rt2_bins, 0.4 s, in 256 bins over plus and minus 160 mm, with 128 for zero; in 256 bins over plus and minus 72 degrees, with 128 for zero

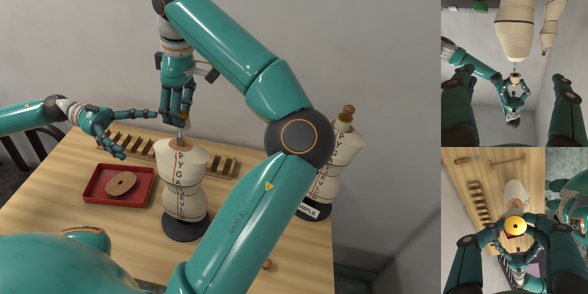R 410 -93 426, 0 1 -100, -100 4 0, 27, tips 0 -23 145, 12 22 146, -12 21 146. L 410 29 337, -5 -100 0, 100 -5 1, 126, tips 0 75 146, 12 -74 147, -12 -74 146. Base. Camera -56 -313 834, 69 19 -70, 31 -95 5

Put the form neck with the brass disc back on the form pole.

0 128 128 125 128 128 128 230 128 128 128 128 128 128 128 128 128 128 128 128 128 128 128 1 128 128 128 128 128 128 128 128 128 128 128 128
